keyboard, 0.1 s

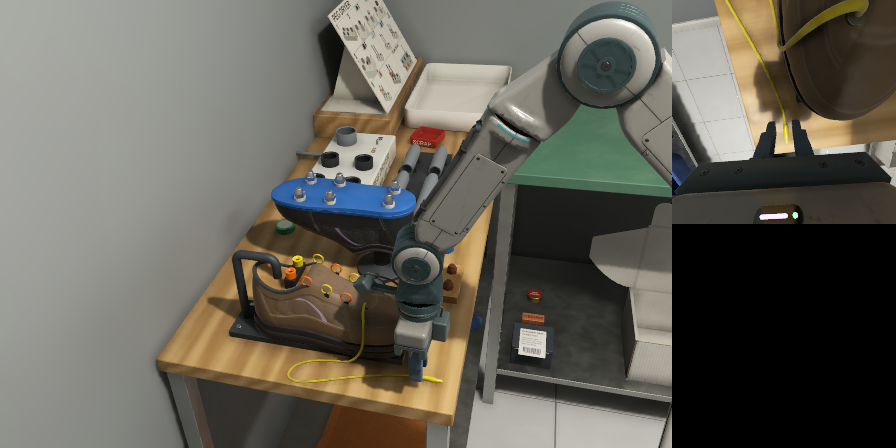R 83 756 729, 0 100 1, 33 -1 94, 22. Camera 786, -4 55 84, 100 6 0

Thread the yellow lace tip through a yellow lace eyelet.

> f6 w1
